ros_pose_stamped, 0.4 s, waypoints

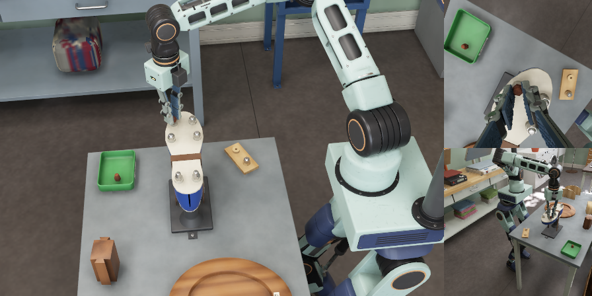R 479 -239 226, 0 -1 -100, -74 -68 1, 15. Base. Camera 447 863 1267, -6 -68 -73, -99 10 -2
pose: {position: {x: 0.4791, y: -0.2389, z: 0.2262}, orientation: {x: 0.916, y: -0.401, z: 0.001, w: 0.003}}
gripper: {position: 0.0151}
base: {forward: 0.0000, left: 0.0000, turn_left: 0.000}

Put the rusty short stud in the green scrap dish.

pose: {position: {x: 0.4822, y: -0.2388, z: 0.2565}, orientation: {x: 0.928, y: -0.373, z: 0.001, w: 0.003}}
gripper: {position: 0.0104}
base: {forward: -0.0001, left: 0.0000, turn_left: 0.000}
